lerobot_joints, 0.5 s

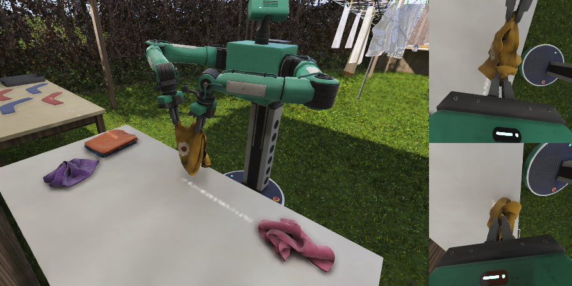R joints 98 28 -99 91 -76 74 -34, 618 -57 1059, -2 22 -98, -100 -8 0, 7. L joints 92 32 -89 96 96 -79 -21, 610 74 1063, 2 -22 -97, -100 -8 -1, 7. Torso joints 685. Base. Camera 1197 640 1461, -67 -55 -49, -65 76 3
{"right_j1.pos": 98.3, "right_j2.pos": 28.4, "right_j3.pos": -98.8, "right_j4.pos": 91.5, "right_j5.pos": -75.7, "right_j6.pos": 74.1, "right_j7.pos": -33.7, "right_grip.pos": 6, "left_j1.pos": 92.0, "left_j2.pos": 31.5, "left_j3.pos": -89.3, "left_j4.pos": 95.7, "left_j5.pos": 96.1, "left_j6.pos": -79.4, "left_j7.pos": -21.4, "left_grip.pos": 6, "t1.pos": 685.1, "forward.pos": 0.0, "left.pos": 0.0, "turn_left.pos": 0.0}

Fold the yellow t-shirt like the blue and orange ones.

{"right_j1.pos": 98.4, "right_j2.pos": 28.3, "right_j3.pos": -98.8, "right_j4.pos": 91.5, "right_j5.pos": -75.7, "right_j6.pos": 74.1, "right_j7.pos": -33.6, "right_grip.pos": 6, "left_j1.pos": 92.0, "left_j2.pos": 31.7, "left_j3.pos": -89.3, "left_j4.pos": 95.8, "left_j5.pos": 96.1, "left_j6.pos": -79.4, "left_j7.pos": -21.4, "left_grip.pos": 6, "t1.pos": 685.1, "forward.pos": -2.8, "left.pos": 9.9, "turn_left.pos": 0.0}
